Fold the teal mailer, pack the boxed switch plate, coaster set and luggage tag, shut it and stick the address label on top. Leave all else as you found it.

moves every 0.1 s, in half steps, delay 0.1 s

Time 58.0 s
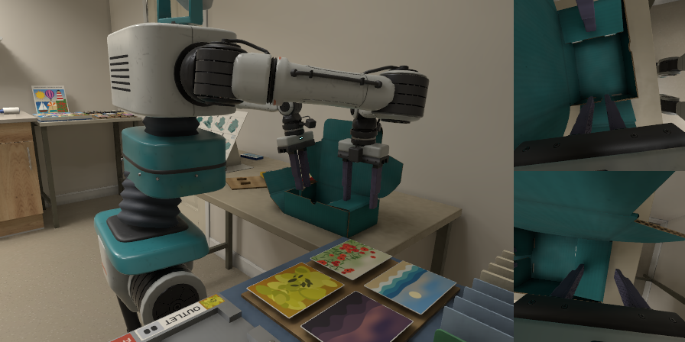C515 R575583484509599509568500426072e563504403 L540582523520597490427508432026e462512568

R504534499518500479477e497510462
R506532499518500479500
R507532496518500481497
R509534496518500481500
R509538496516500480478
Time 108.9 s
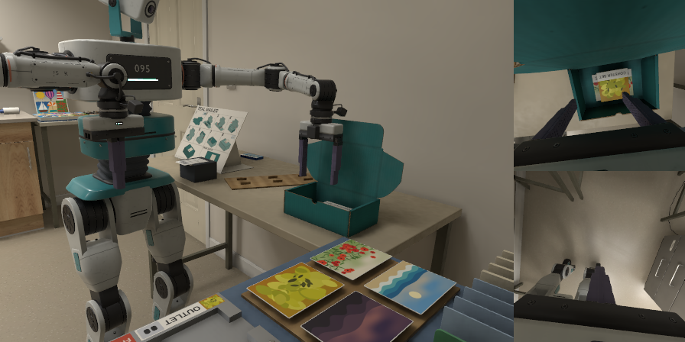C515 R416564457500600500432500427000e357494411 L544571514501600500565499424110e516495587

L420502579500522502496
L426502585503522503500
L431502592503522503496
L443502598500524502500
L455502603500522502496
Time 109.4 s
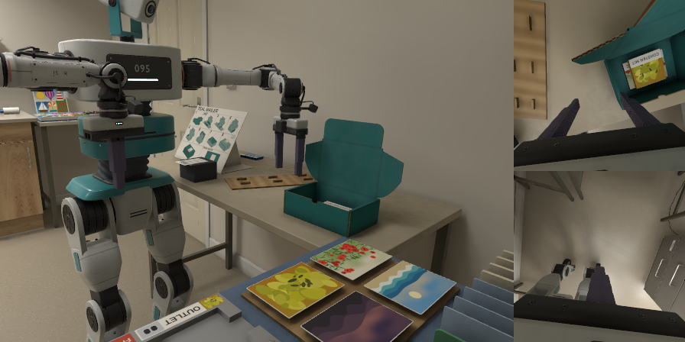C515 R416564457500600500432500427000e357494411 L526571534501600500550499414097e510496608

L466502609503522503500
L477504610503522503496
L487502612500522502500
L496500612500522502496e412500578
Re500502498 L501500611502522501500e413506566
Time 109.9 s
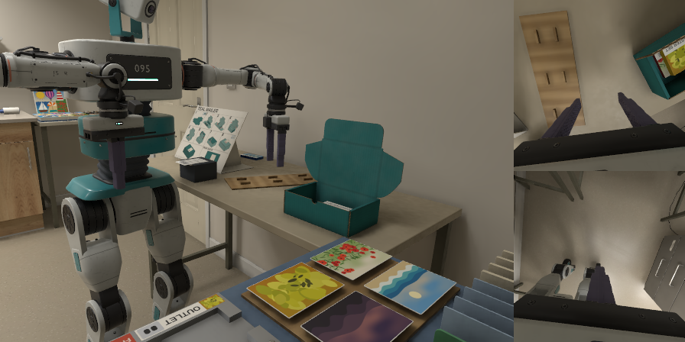C515 R416564457500600500432500427000e357495411 L517571567500600499529499404085e486495638

L507500609502522500497e413504551
L512500610502522500500e418500544
L514502612502522500500e426498534
L514502612502522501500e433496528
L516500611502522500500e439496521
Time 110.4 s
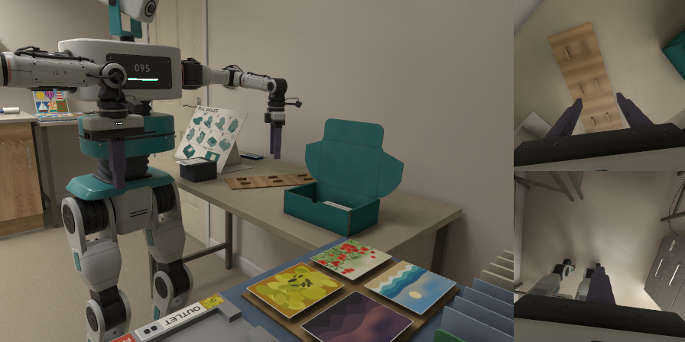C515 R416564457500600500432500427000e357494411 L520571597500600499509499400082e464496650

L516500611502522500500e450500514
L516500611502522500500e458498512
L514500610502522500500e465498508
L514500610502522500500e474500504
L516500609500522500500e484500504
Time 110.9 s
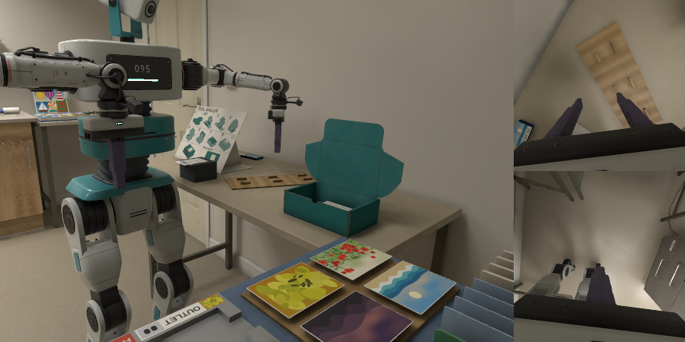C515 R416564457500600500432500427000e357494411 L524571627500600500488500401082e453496653

L514500610500522500500e492500502
L508500611502524500500e492502500
L500500611504524499500e496502501
L486502608502522500500e486500501
L473504605502522500500e482502502
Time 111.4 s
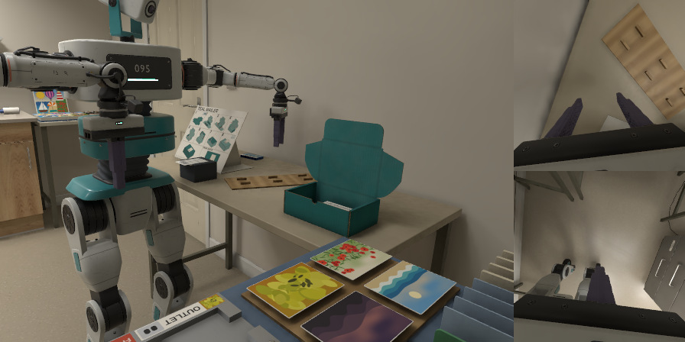C515 R416564457500600500432500427000e357494411 L525571658500600499468499405082e450496653

L458504600502522500500
L445504597502522500500
L438504593502522500500
L435506591502522500500
L435506589502522500500
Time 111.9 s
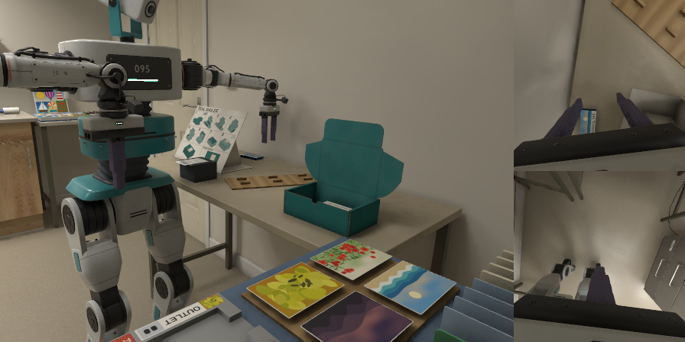C515 R416564457500600500432500427000e357494411 L513572682500600499451499413082e444497653

L437508589502522500500
L440518586500522500500
L446528576500522500500
L464536550502514500500
L483538525
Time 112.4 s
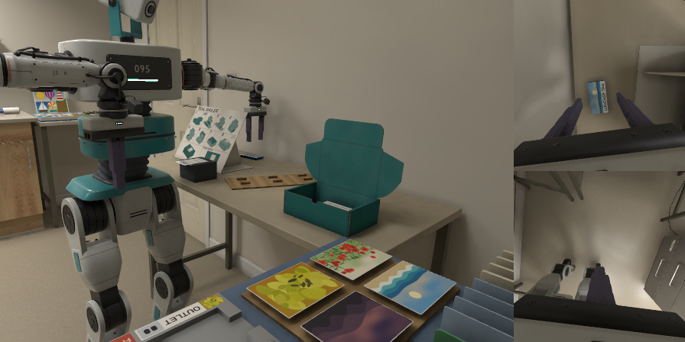C515 R416564457500600500432500427000e357494411 L496576705500600499434499425082e443500653

L496528509
L499516504
hold
hold
hold
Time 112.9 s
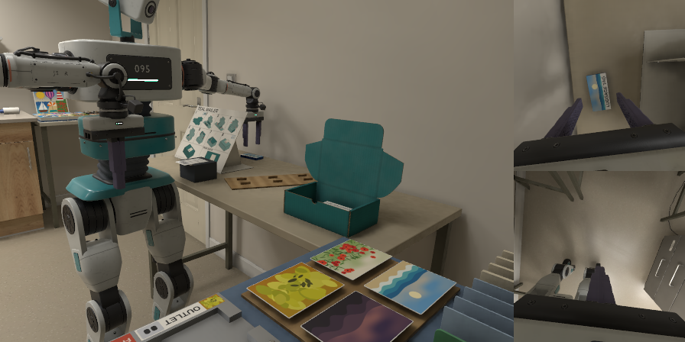C515 R416564457500600500432500427000e357494411 L494582708500600500433500426082e444503653

L502524500500500500496
L502550500500498500500
L504562499
L502560501500498500500
L500548500500498500496
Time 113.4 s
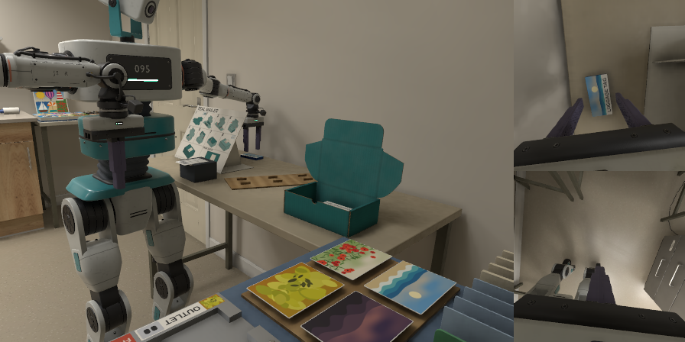C515 R416564457500600500432500427000e357494411 L494593708500600499433500425078e448510652

L500532500
L500516500
hold
hold
L500500500500500500496
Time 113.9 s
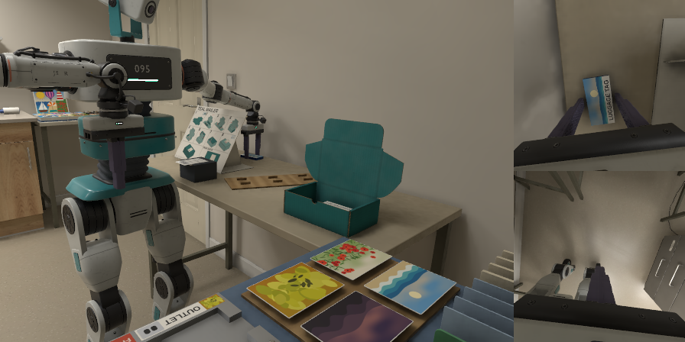C515 R416564457500600500432500427000e357494410 L494599708500600500434500425074e450513651

hold
L500500500500500500496
hold
L500500500500500500496
hold
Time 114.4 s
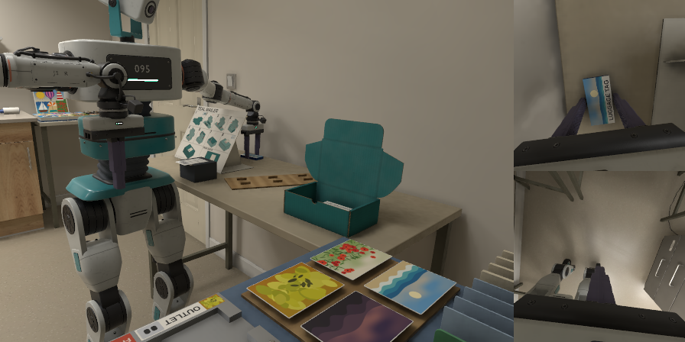C515 R416564457500600500432500427000e357494411 L494599708500600500434500425062e450513651

L500500500500500500496
hold
L500500500500500500496
hold
L500496500500500500496
L500470500
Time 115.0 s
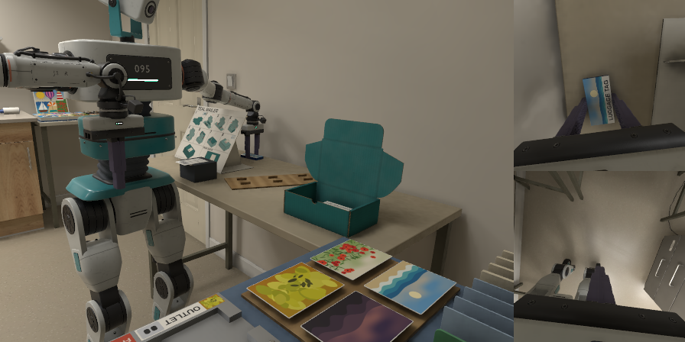C515 R416564457500600500432500427000e357494411 L494599708500600500434500425057e450513651

L500440500
L503412495
L511400485
L524410463
L540430441500502500500
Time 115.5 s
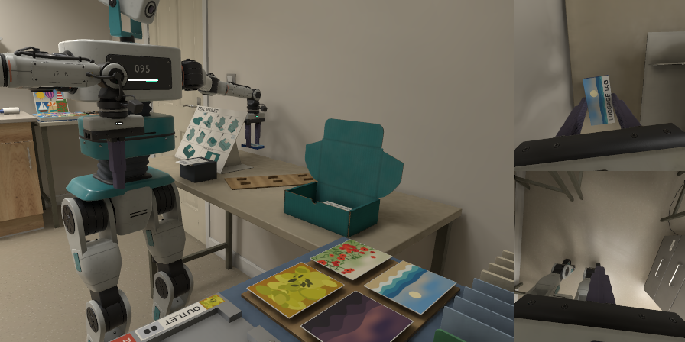C515 R416564457500600500432500427000e357494411 L496579706500600500434500425057e443501653

L554458424e495468503
L562482415
L563496411
L563500411498502500500
L563498409
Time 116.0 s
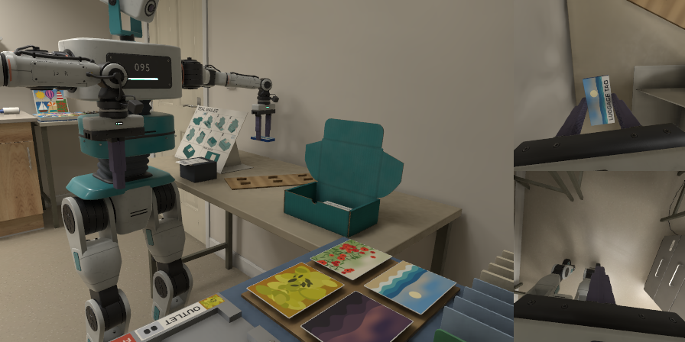C515 R416564457500600500432500427000e357494410 L511571685500600501433501426057e444496654

L560500408
L552500406
L540500400500502498500
L525500396
L512500392498502500500e512502499
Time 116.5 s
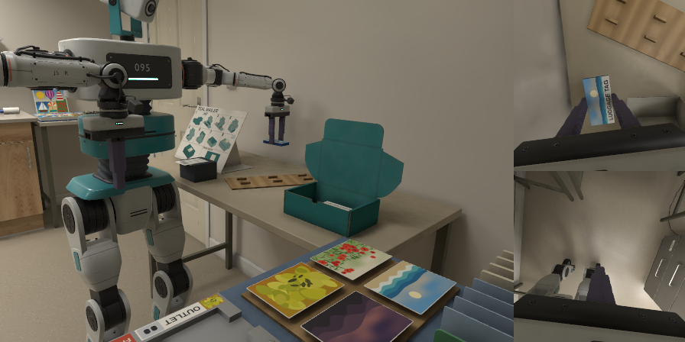C515 R416564457500600500432500427000e357494411 L525571658500600501432501427057e451495653

L501498391e508504498
L491498391e508502500
L487500392498502500500e510500498
L484500391e518502496
L484500391e526500496
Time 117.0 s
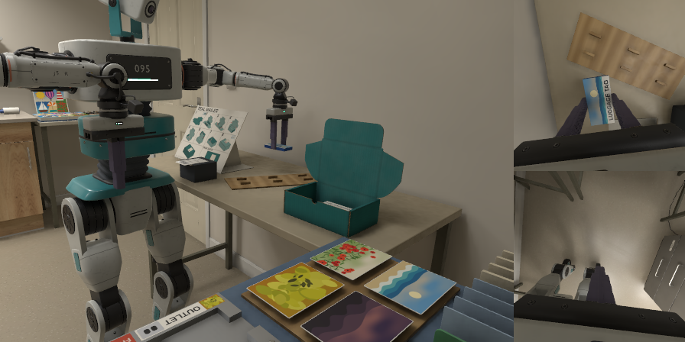C515 R416564457500600500432500427000e357494411 L524571629501600501431501428057e454495652

L485500393e535500492
L485500393498502500500e545502489
L487500392e552500486
L487500392e560502477
L484500391e566502474
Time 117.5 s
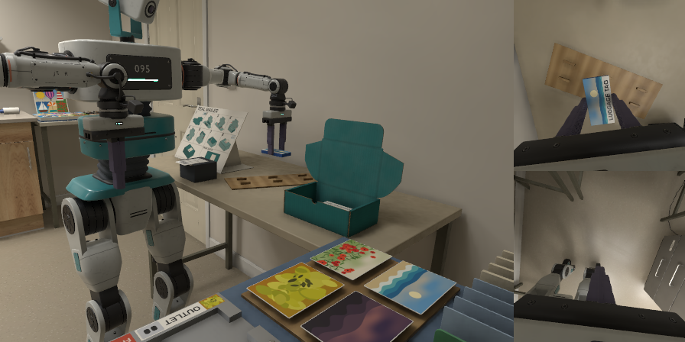C515 R416564457500600500432500427000e357494411 L520571599501600500430501428057e467495649

L484500391498502500500e574502466
L489500392e580502456
L493500391
L499498391500502500500
L505500392
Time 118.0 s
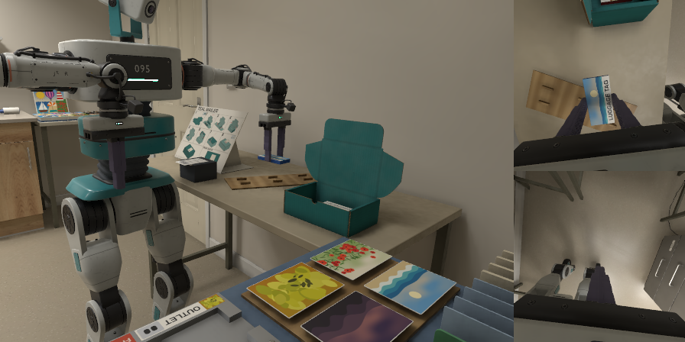C515 R416564457500600500432500427000e357494411 L517571569500600500430500429057e489496635

L512500392
L520500393
L529500395498502500500e566498406
L542500398e556494407
L553498403498502499500
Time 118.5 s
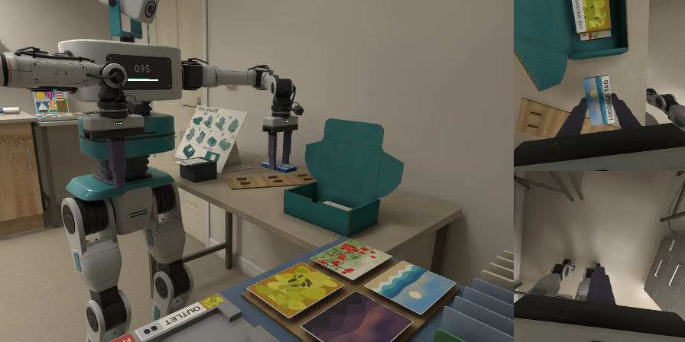C515 R416564457500600500432500427000e357494411 L522571540499600501429500430057e509496610

L561498412
L569500418
L576502422
L581502425500502498500e515500408
L582506429e508498406
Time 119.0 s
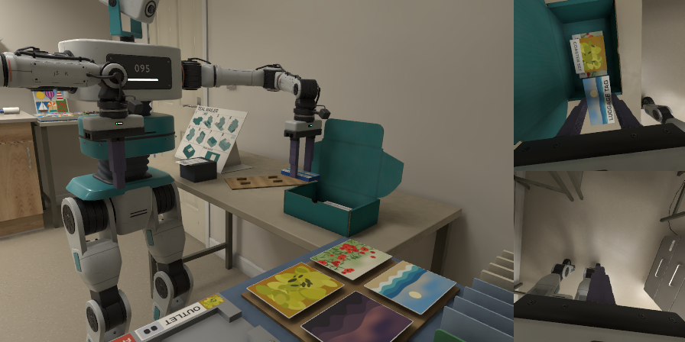C515 R416564457500600500432500427000e357494411 L541571517499600500428500430057e517496584

L577508435
L562510450
L544508467
L529506483
L517504492
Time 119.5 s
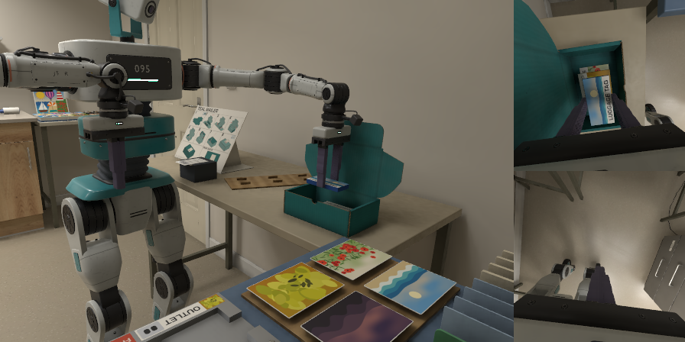C515 R416564457500600500432500427000e357494411 L556573503499600500428500431057e516498564

hold
hold
hold
hold
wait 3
L502528501
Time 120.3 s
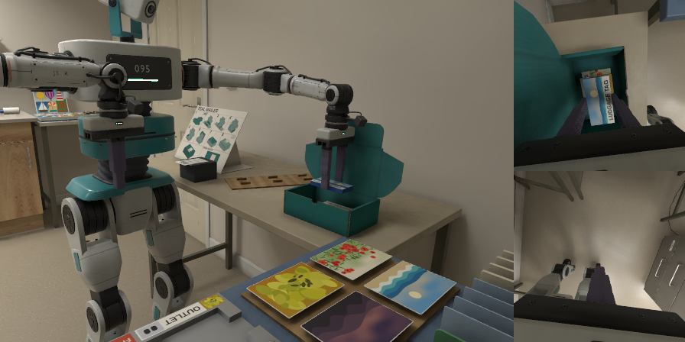C515 R416564457500600500432500427000e357494411 L558574502500600500428500431057e516498564

L507556503
L504570501
L502564500
L502548500500502498500
L502530500500502498510
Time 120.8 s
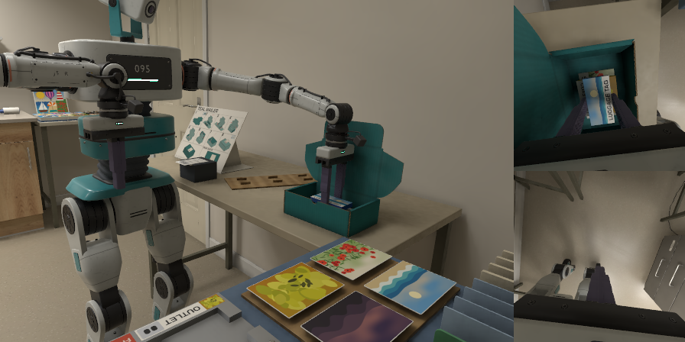C515 R416564457500600500432500427000e357494411 L559589502500600500427500431057e515506561

L500514500
L500504500
hold
hold
hold
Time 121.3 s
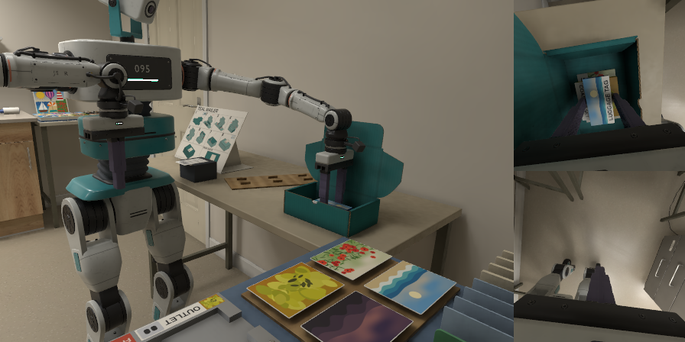C515 R416564457500600500432500427000e357494411 L559591502500600500427500432067e514507561

L500494500
L500470500
L496442501e506466517
L481424505e509454531
L463420507
L439438512
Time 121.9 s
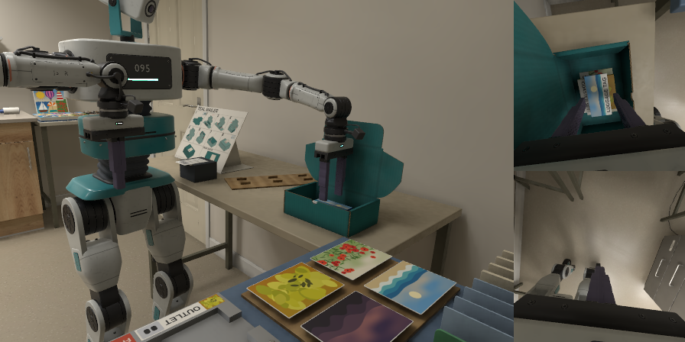C515 R416564457500600500432500427000e357494410 L556578503501600500427501432067e516499567

L420458517
L408476520500498502500
L402486519
L401492517500498502500e499492541
L401492517500498502500e498492533
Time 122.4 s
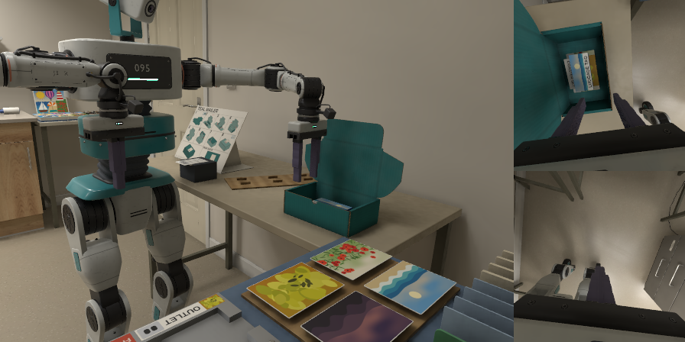C515 R416564457500600500432500427000e357494411 L533569507501600500428501431067e517495582

L402492519e496496528
L402494519500498502500e497494523
L402494519501496504500
L401492517
L402492519500498502500
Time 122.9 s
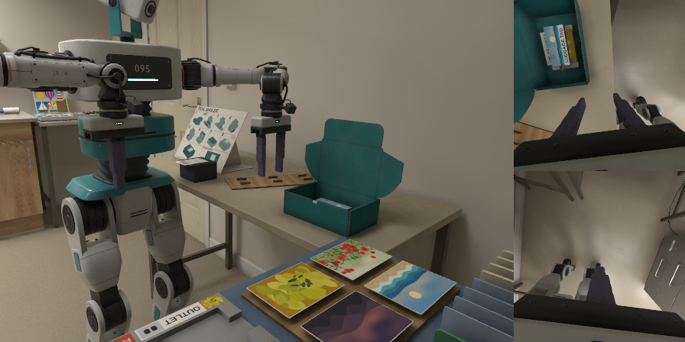C515 R416564457500600500432500427000e357494411 L507567512501600500430500429067e516494587

L402492519500498502500
L401492517500498502500
L405494516500498502500
L425494514500498502500e503494479
L449496510500498502500e502492483
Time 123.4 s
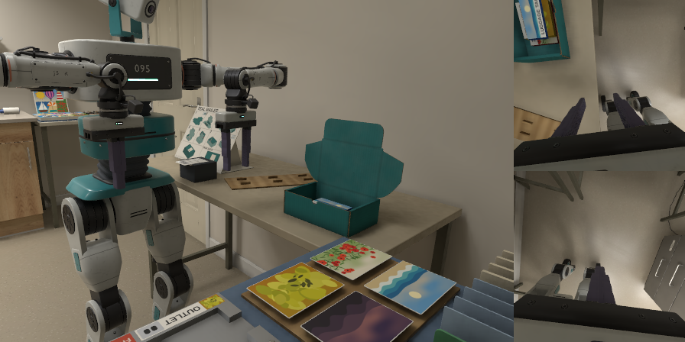C515 R416564457500600500432500427000e357494411 L481565517501600500431500428067e517493583

L469498507
L484500504
L494498499
hold
hold
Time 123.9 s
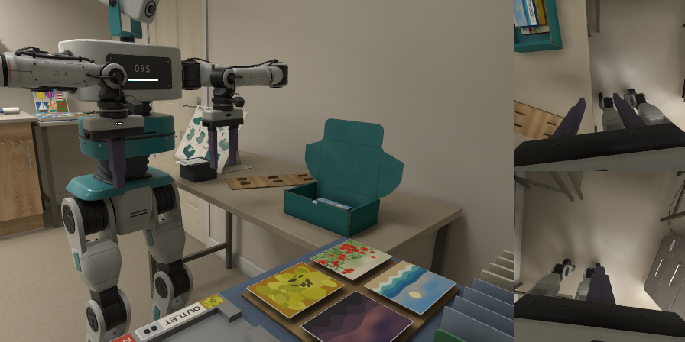C515 R416564457500600500432500427000e357494411 L475564518500600500431500427067e517493581

hold
B502500498
B508500494
B516500488
B525500481
B533499475
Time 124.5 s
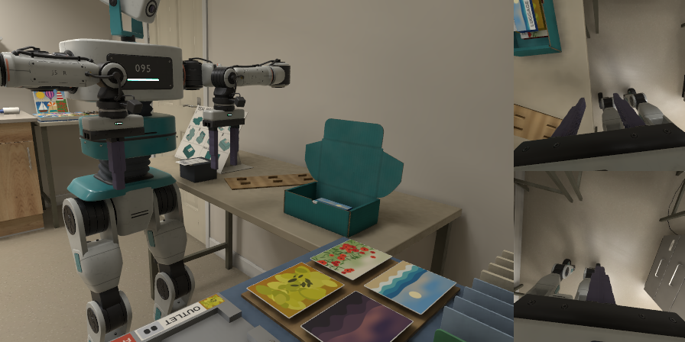C515 R417564453500600500430500429000e357494407 L477564513500600500430500429067e523493572

B540499469
B547498464
B553498459
R500500498 B558498455
B562497452
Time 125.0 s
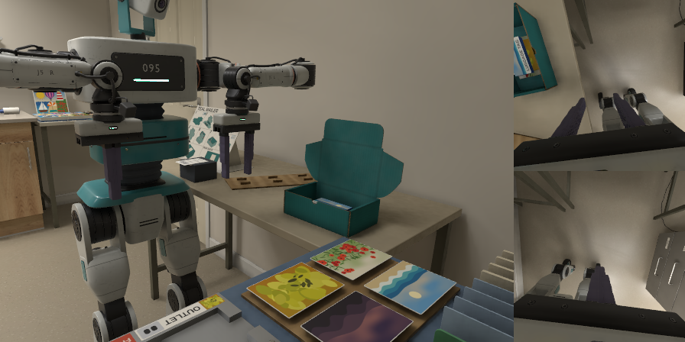C515 R422564435500600500422500437000e357494397 L488564487500600500422500438067e539493543

L500500498 B566497450
B568497447
B569496446
B570496446
B570497446
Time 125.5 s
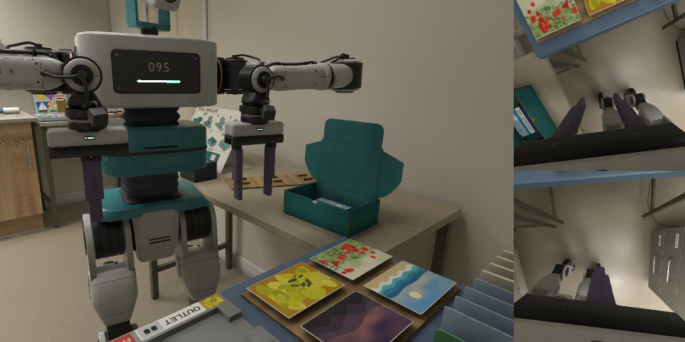C515 R424564400500600500410500455000e352494375 L501564437500600500410500456067e563493474

B568497447
B565497449
B561497453
B557497456
B552498460
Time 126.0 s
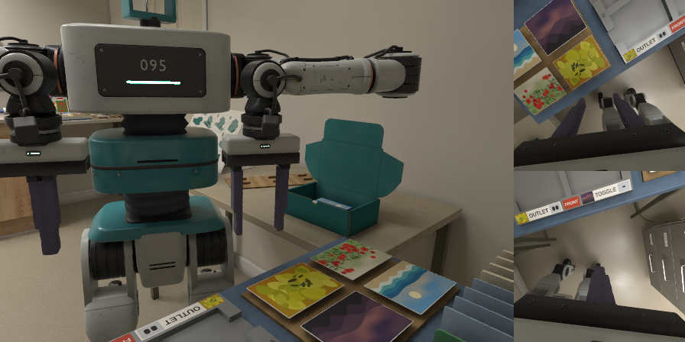C515 R420564368500600500404500473000e345494359 L502564390500600500403500474067e571493416

B545499464
B538499470
B531499476
L500500502 B524499482
B515500488
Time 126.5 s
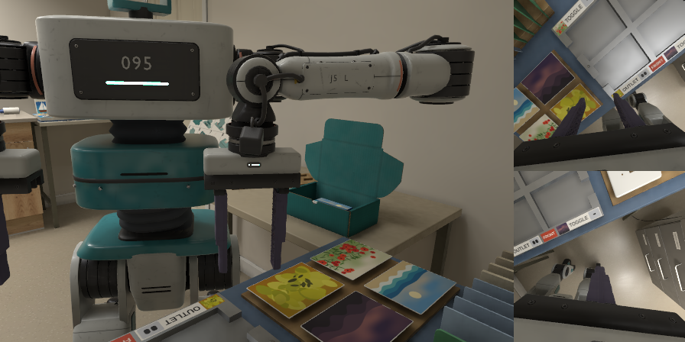C515 R414564350500600500401500485000e339494350 L499564362500600500401500486067e570493383

R502500501 B507500495
B501500501
B499500507
B500500512
B500500517
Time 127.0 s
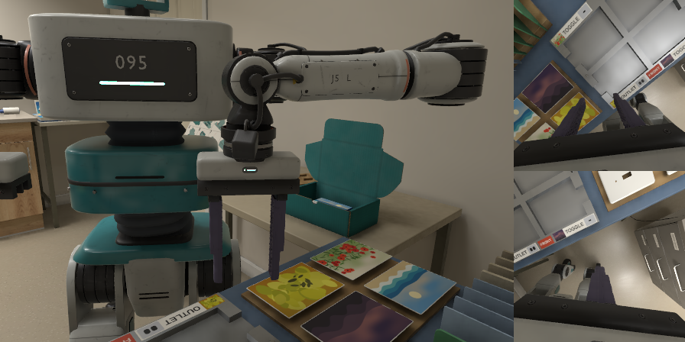C515 R415564348500600500401500485000e340494347 L499564360500600500401500486067e571493383

B500500522
L500500502 B500500527
B501500533
B501500538
B500500542
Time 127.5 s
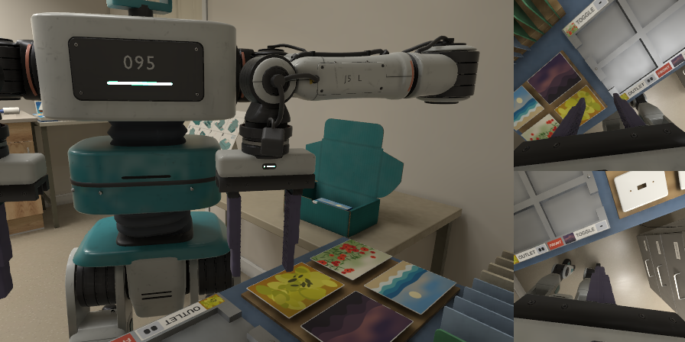C515 R423564345500600500403500475000e350494336 L506564365500600500403500476067e575493397

B500500546
L500498502500498500500 B500500551
B500500556
R502500500 L502500500 B500500560
B500500563
